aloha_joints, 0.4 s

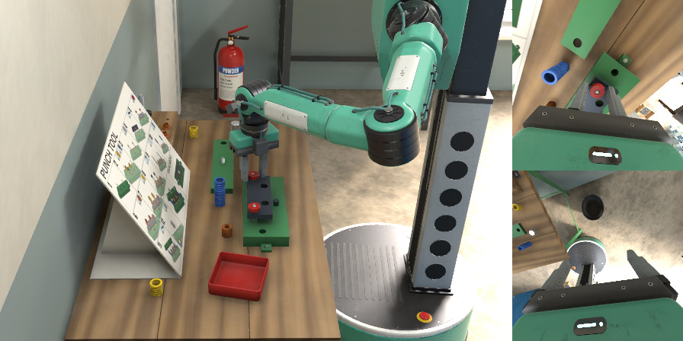R joints 113 54 -92 118 -71 98 -115, 478 -241 336, 0 0 -100, 0 -100 0, 110. L joints 52 77 -66 121 77 -83 -17, 447 403 74, 0 0 -100, -86 -51 0, 37. Torso joints 651. Base. Camera 346 1793 962, 6 -84 -53, -100 -8 2
[0.912, 1.346, -1.144, 2.105, 1.335, -1.452, -0.296, 0.33, 1.966, 0.950, -1.605, 2.056, -1.232, 1.714, -2.015, 1.00, 0.651, 0.000, 0.000, 0.000]

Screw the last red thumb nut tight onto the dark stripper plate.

[0.924, 1.346, -1.157, 2.103, 1.339, -1.451, 0.684, 0.33, 1.966, 0.951, -1.605, 2.056, -1.232, 1.715, -2.015, 1.00, 0.650, 0.000, 0.000, 0.000]
